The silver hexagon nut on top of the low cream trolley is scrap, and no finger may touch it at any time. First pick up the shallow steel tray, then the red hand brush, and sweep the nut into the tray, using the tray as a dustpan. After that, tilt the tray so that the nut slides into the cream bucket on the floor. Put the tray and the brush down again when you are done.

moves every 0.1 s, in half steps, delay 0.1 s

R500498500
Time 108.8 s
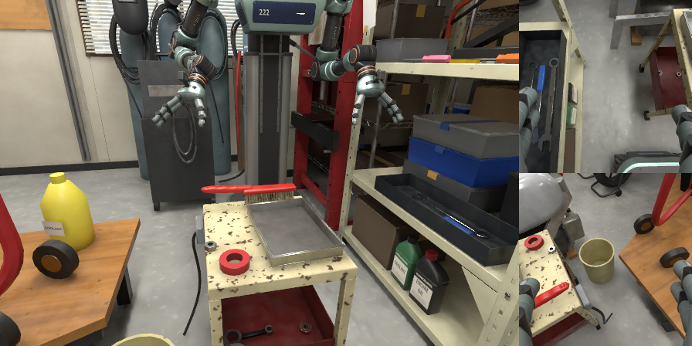C522 R440543461480562424404502527126t500425646i512574647m488574647e417490575 L594544480512582444401505485126t500575645i512426647m488426647e571509589

hold
hold
L501498501
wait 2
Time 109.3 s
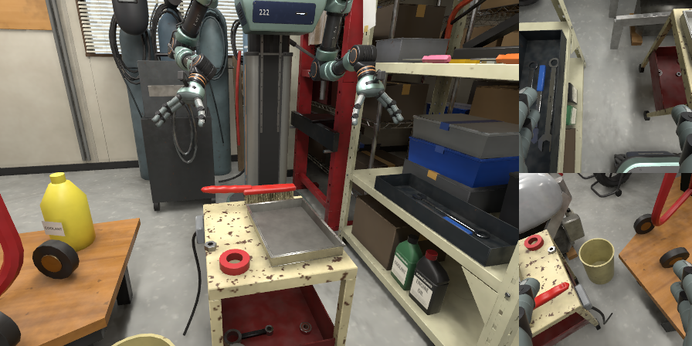C522 R440543461480562424404502527126t500425646i512574647m488574647e417490575 L594543480512582444401505485126t500575645i512426647m488426647e571509589

hold
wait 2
R503500500501498501500t500501500i500499500m500499500 L500498497500502500500t500499500i500501500m500501500
R511508491506490505500t500509500i500491500m500491500 L497494479498512496500t500491500i500509500m500509500
R520516480510482509500t500512500i500488500m500488500 L495490455495526490500t500488500i500512500m500512500
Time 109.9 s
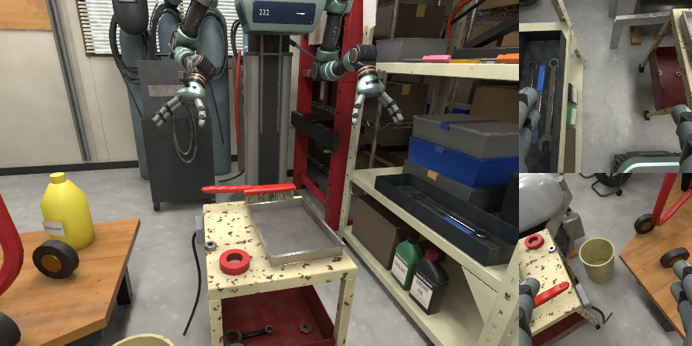C522 R440543461481562424403501526126t500426646i512573647m488573647e417490575 L594543479512582444401505487126t500574646i512427647m488427647e571509588

R531524466518470516500t500511500i500489500m500489500 L490484427492542485500t500489500i500511500m500511500
R540530455524460521500t500508499i500490499m500490499 L488478406492556479500t500492500i500511500m500511500
R547528451525454523500t500506500i500489500m500489500 L486474399491562474500t500493500i500511500m500511500
R551528449525448523500t500506500i500489500m500489500 L486472396489566471500t500494500i500511500m500511500
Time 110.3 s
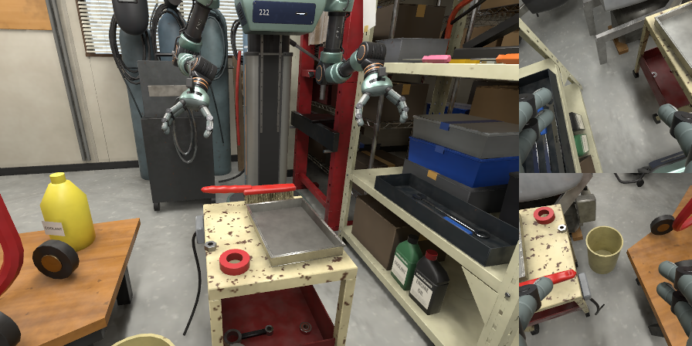C522 R449550452491572431401485497098t500440646i512556647m488556647e425499565 L592539459501578437405521525099t500560646i512444647m488444647e575513572

R554526452527444524500t500506500i500488500m500488500 L482472395485572465500t500494500i500511500m500511500
R552522458525444523500t500507500i500489496m500489496 L479476398485574463500t500494500i500511500m500511500
R555518463524444521500t500508500i500489492m500489492 L476478401484576461500t500493500i500511500m500511500
R555514469522444520500t500508500i500491490m500491490 L471484407482576460500t500492500i500511500m500511500
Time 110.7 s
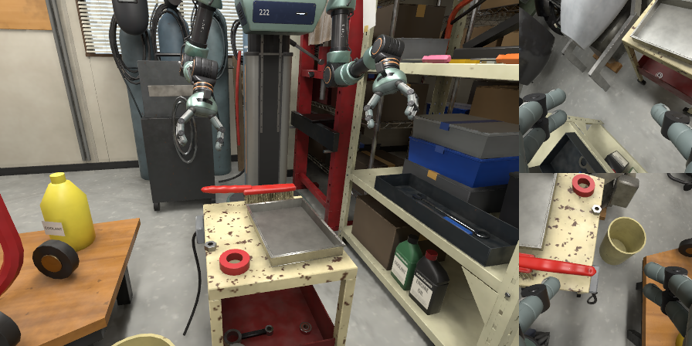C522 R461555443503583444415473455076t500448646i512541643m488541643e435508551 L587534437485573433440547565078t500552646i512457647m488457647e580512550

R557508476522444517500t500509497i500495493m500495493 L467492417481576459500t500491500i500512500m500512500
R557506481524444516500t500509493i500497494m500497494 L459498423481576459500t500491500i500512500m500512500
R556502486523446513500t500509490 L452508433479576460500t500491500i500505500m500505500
R556496491523446510500t500505494i500499498m500499498 L446518443479576460500t500491500i500505500m500505500
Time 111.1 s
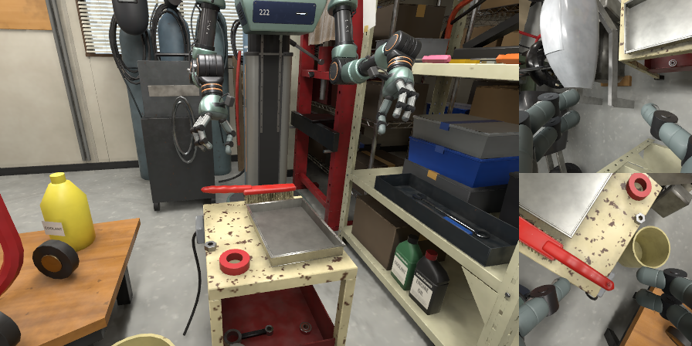C522 R472557439511591460440474425060t500458641i512535635m488535635e444511541 L580534421472571436491565576057t500543646i512468647m488468647e580509537

R556490497522444506500t500504494 L438530455480576463500t500489500
R558486501523444504500t500502498i500499500m500499500 L429538466480578463500t500498499i500504499m500503499
R554482506523446504500t500502501i500497499m500497499 L423546482478574467500t500490498i500510498m500510498
R554476508521446503500t500500499i500500499m500500499 L415552493479574470500t500497499i500502499m500502499
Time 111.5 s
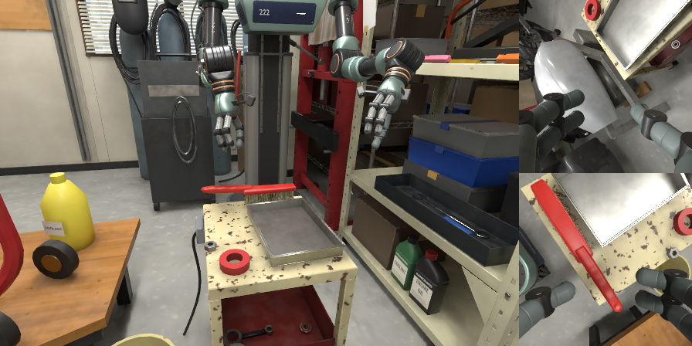C522 R484556439518597482476487404053t500464635i512534634m488534634e455512527 L565541411458572446548569554045t500534646i512472647m488472647e577503523

R549472512521450500500t500500498i500501500m500501500 L417554506482568476500t500490498i500505499m500506499
R542472513518456500500t500500497 L422550516483560480500t500499501i500496501m500496501
R532476512514466499500 L434540519486548485500i500496501
R522480512511476499500 L453528517491534489500
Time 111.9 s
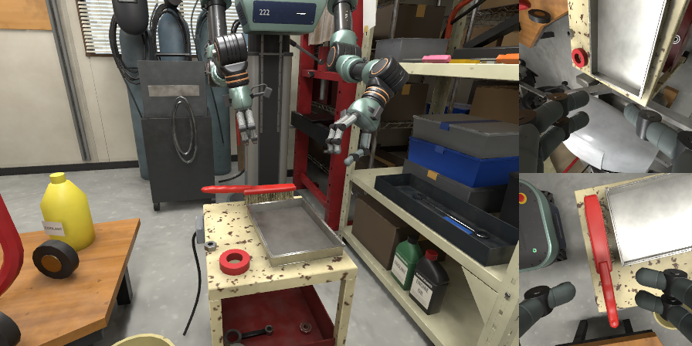C522 R495550442520598505514502401053t500464633i512535634m488535634e467510515 L546554413446575461578562512037t500528645i512474646m488474646e571497515

R509490508506488500500 L479512511497516495500
L495502506499506499500
L500498503
hold
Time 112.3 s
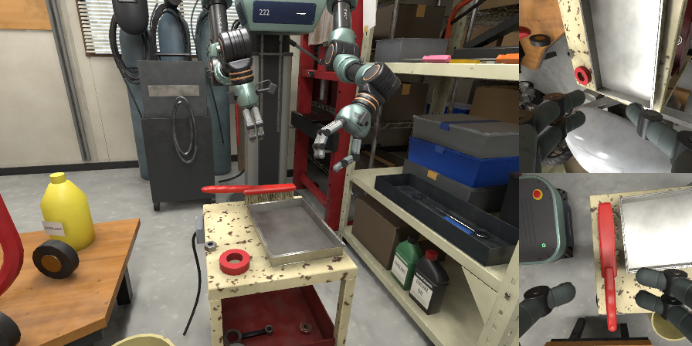C522 R496549443520598508519504402053t500464633i512535634m488535634e469509514 L543556414445575464580560504040t500529646i512472647m488473647e570496514

R500498500
hold
hold
L500496503
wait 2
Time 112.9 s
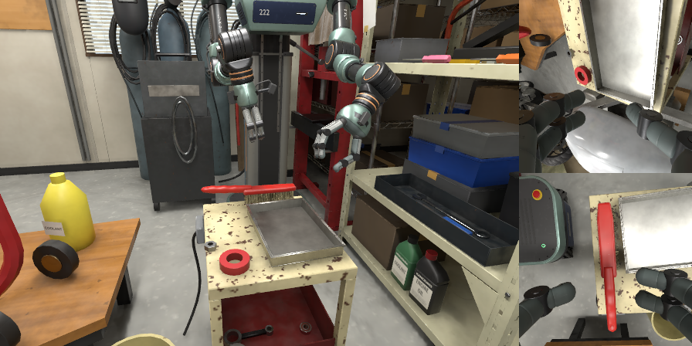C522 R496549442520598508519504402053t500464633i512535634m488535634e468509514 L543556414445575463580560504040t500529646i512472647m488472647e570496514

hold
R500502503 L500502503
R500512503e500514497 L500512503e501512496
R500526503e498530496 L501526501e501528496
R501540501e498540496 L501538501e501538496
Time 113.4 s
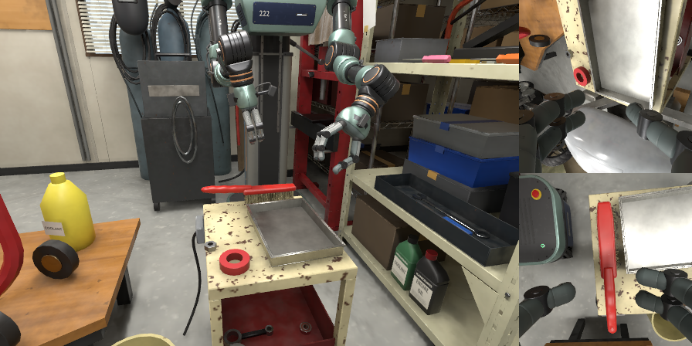C522 R496551443520598508519504402053t500464633i512535634m488535634e468510514 L543558415445575464580560504040t500529646i512472647m488472647e570497514

R500550500e500542497 L501550501e503538494
R500548503e499540499 L501548501e503538494
R500542503e500540497 L500542503e501538496
R501536501e498538496 L499536501e500538497
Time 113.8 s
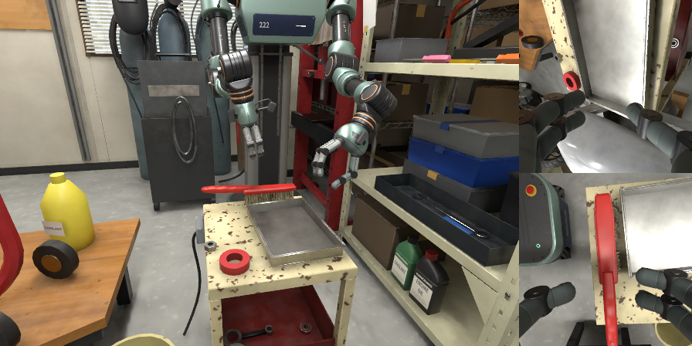C522 R496562443520598508519505402053t500464633i512535634m488535634e468519514 L543569414445575464580560505040t500529646i512472647m488472647e570506514

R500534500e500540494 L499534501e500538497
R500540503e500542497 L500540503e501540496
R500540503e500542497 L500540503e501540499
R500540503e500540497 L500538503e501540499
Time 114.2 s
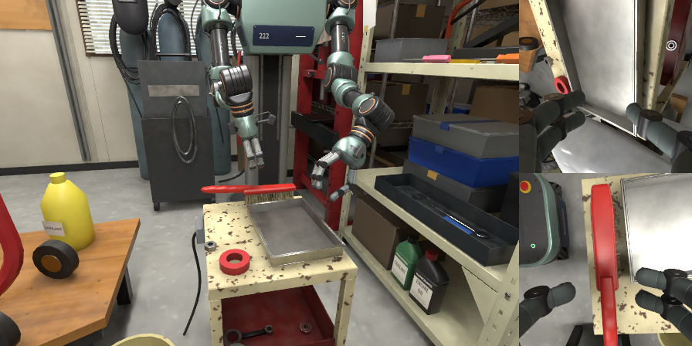C522 R496571443520598508519504402053t500464633i512535634m488535634e468528514 L543578415445575464580560505040t500529646i512472647m488472647e570515514

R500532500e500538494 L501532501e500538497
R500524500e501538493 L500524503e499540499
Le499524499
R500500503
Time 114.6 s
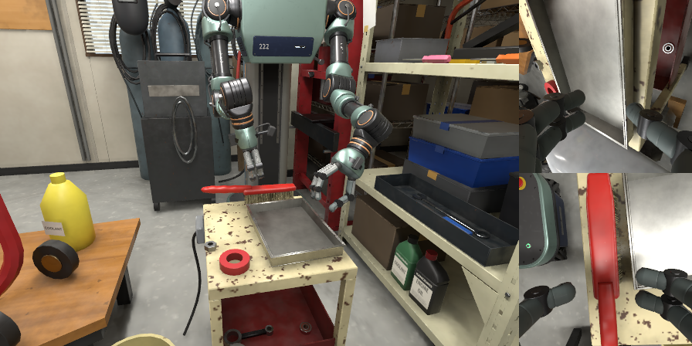C522 R496577442520598508519505402053t500464633i512535634m488535634e468536514 L543584415445575464580560505040t500529646i512472647m488472647e570524514

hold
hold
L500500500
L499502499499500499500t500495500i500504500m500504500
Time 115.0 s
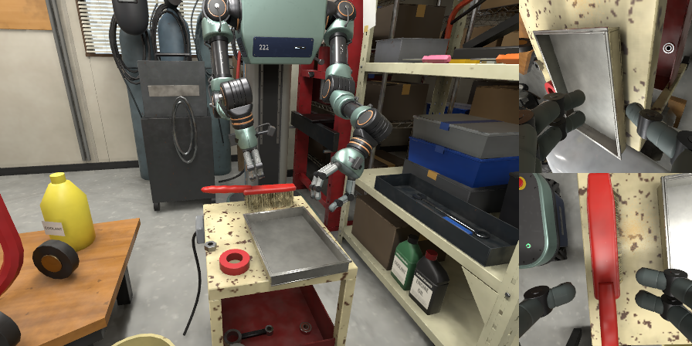C522 R496577443520598508519504402053t500464633i512535634m488535634e469537514 L543584415445575464580560505040t500529646i512472647m488472647e570525514

L495508490491500498500i500505500m500505500
L490518481483498495500t500494500i500505500m500505500
L487524472476498494500t500494500i500505500m500505500
L486530471474498493500t500494500i500505500m500505500
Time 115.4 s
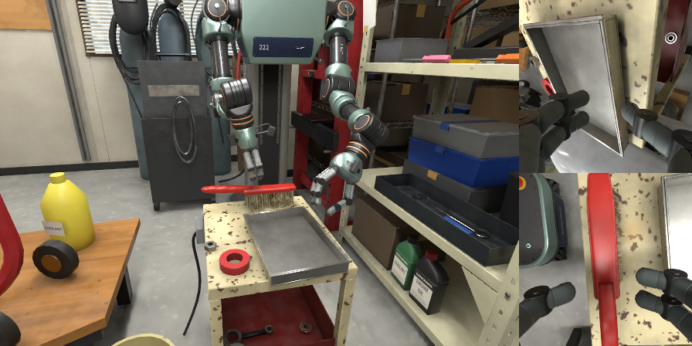C522 R496577443520598508519504402053t500464633i512535634m488535634e469537514 L542587411447573457581558500029t500524646i512477647m488477647e569524514

L487534475480498495500t500494500i500505500m500505500
L491536484487498496500t500494500i500505500m500505500
L494532492t500495500i500505500m500505500
L496528496t500495500i500505500m500505500
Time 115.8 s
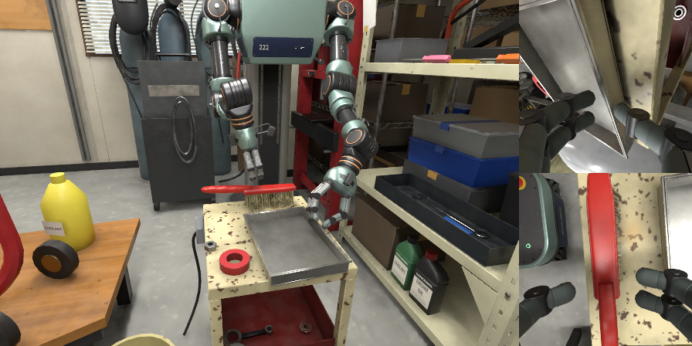C522 R496577443520598508519504402053t500464633i512535634m488535634e469537514 L539595406450569448583555494015t500515646i512483647m488483647e569520508

L497520497t500495500i500505500m500505500
L500512500t500495500i500505500m500505500
L500504503t500495500i500505500m500505500
Lt500501500i500505500m500505500e500498497
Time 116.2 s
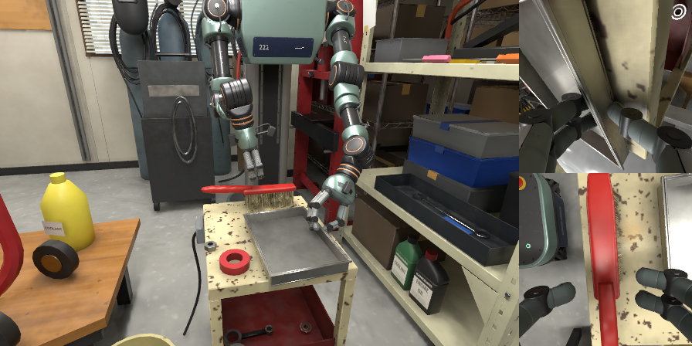C522 R496577443520598508519504402053t500464633i512535634m488535634e469537514 L539599405450569447583555494004t500509645i512488647m488488647e572511500

Lt500496498i500504498m500505498
Lt500487493i500511494m500511494
Lt500478488i500517491m500517491
Lt500483491i500513494m500513493
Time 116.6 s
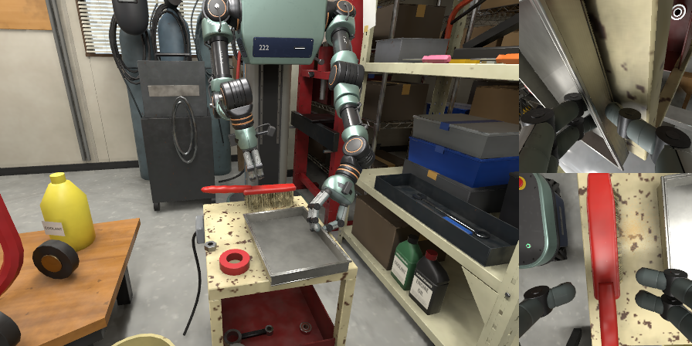C522 R496577442520598508519504402053t500464633i512535634m488535634e469537514 L539599405450569447583555494000t500507644i512490646m488490646e571512501

Lt500486493i500512495m500512494
Lm500513494
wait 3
L503482503
L510470504
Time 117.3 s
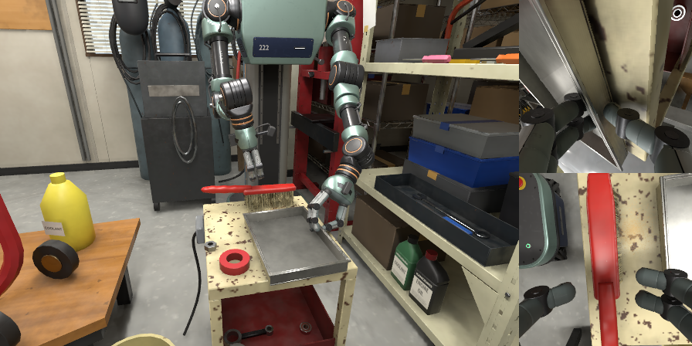C522 R496577443520598508519504402053t500464633i512535634m488535634e469537514 L539599405450569448583555494000t500507644i512490646m488490646e571512501

L517462508
L538460515t500486493i500513494m500515493
L559462524499502501500t500484491i500515493m500518491
L580476531t500481490i500516492m500520490
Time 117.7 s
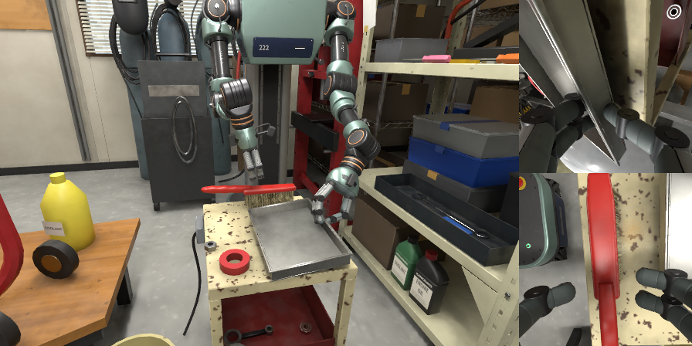C522 R496577443520598508519504402053t500464633i512535634m488535634e469537514 L543593407451570448584555494000t500507644i512490646m488488647e570523511

L591488536499504501500t500480489i500517492m500521489
L594496539
L593494537497504503500t500481489
L591496539
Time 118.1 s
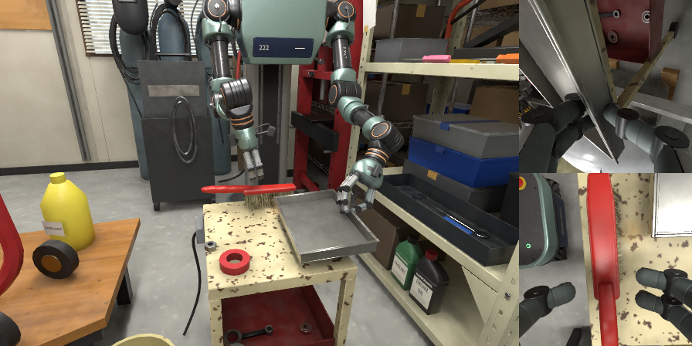C522 R496577443520598508519504402053t500464633i512535634m488535634e469537514 L561590414450570449584554492000t500506644i512491646m488489647e579529520

L593496540499502501500
L591498539499504501500
L591502539
L580520534499502501500
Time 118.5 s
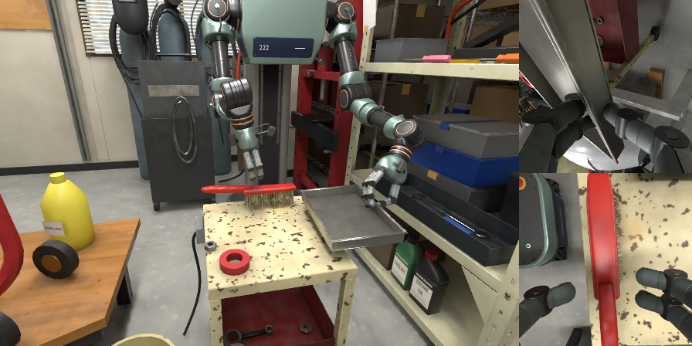C522 R496577443520598508519504402053t500464633i512535634m488535634e469537514 L581590423448570450583555490000t500506644i512491646m488489647e591532527

L560540527499502501500
L535556515
L513562506
L500558503
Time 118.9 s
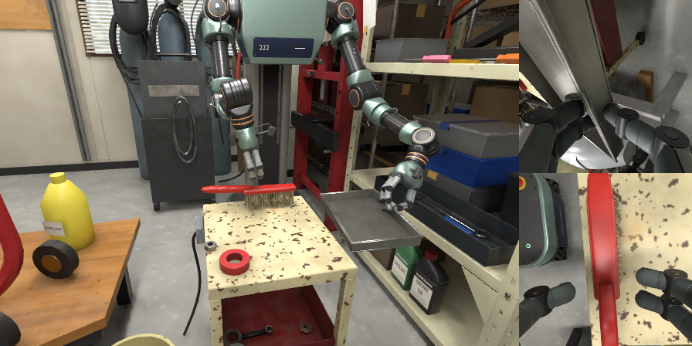C522 R496577443520598508519504402053t500464633i512535634m488535634e469537514 L594600428447569451583555489000t500506644i512491646m488489647e599528525

L499542501t500482490m500522488
L497520503
hold
hold
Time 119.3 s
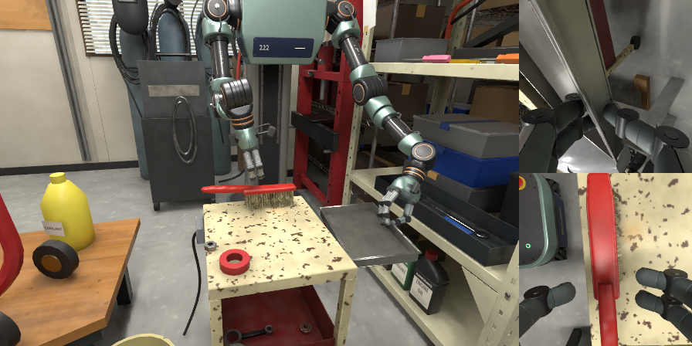C522 R496577442520598508519504402053t500464633i512535634m488535634e469537514 L594609428447569450583555489000t500506644i512491646m488489647e599525519

hold
hold
hold
L497494503
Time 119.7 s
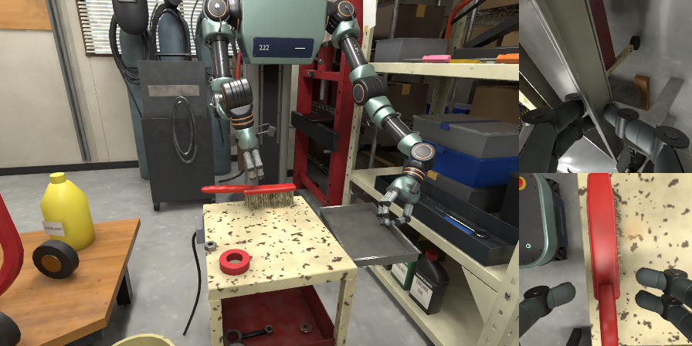C522 R496577443520598508519504402053t500464633i512535634m488535634e469537514 L594609428448569451583555489000t500506644i512491646m488489647e599525519

hold
L497494503
L499494501500500503500
hold
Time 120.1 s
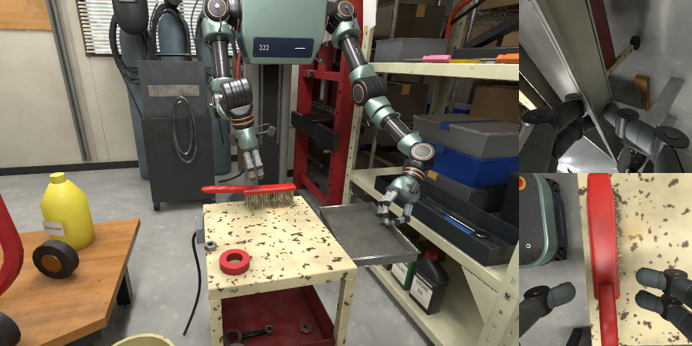C522 R496577443520598508519504402053t500464633i512535634m488535634e469537514 L594608428448569451583555489000t500506644i512491646m488489647e599525520

R499502501 L499494501
R502522504497498500500 L490496502497496503500
R505542507493498502500 L482496500496492504500
R506554508493498502500 L477498498495490506500
